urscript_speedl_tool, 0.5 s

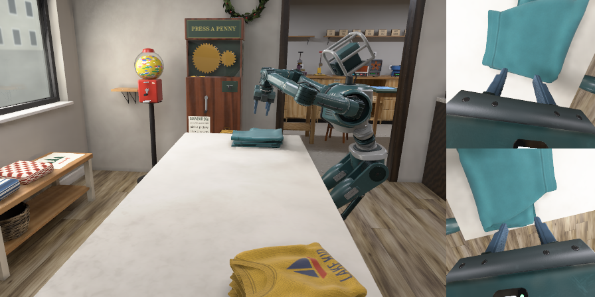R 232 304 2029, -16 96 -21, -99 -15 9, 55. L 208 304 1806, -13 96 24, 98 15 -9, 54. Base. Camera 1296, 0 27 96, 100 0 0

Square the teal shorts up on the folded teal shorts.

speedl(in_tool([-0.010, -0.175, 0.058, 0.03, -0.20, 0.01]), a=5) # right
rq_move(134) # right
speedl(in_tool([-0.010, 0.174, 0.058, -0.03, -0.18, 0.00]), a=5) # left
rq_move(143) # left
set_base([0.000, 0.000, 0.000])
